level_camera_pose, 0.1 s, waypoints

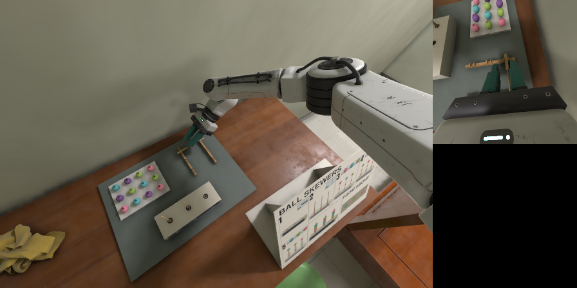R -108 596 360, -63 64 -44, -58 -1 82, 24. Base. Head -30 60. Camera 667, 0 87 50, 100 0 0
R473649340437564456442499582024 B500500500 E500500

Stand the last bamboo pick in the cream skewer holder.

R473651341437564457443499582024 E499498
